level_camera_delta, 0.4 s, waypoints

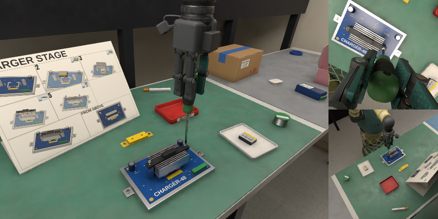R 64 198 442, 0 100 0, 65 0 76, 31. Base. Camera 440, 1 51 86, 100 -3 0

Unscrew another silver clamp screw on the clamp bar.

R500508499500482500469 B500500500
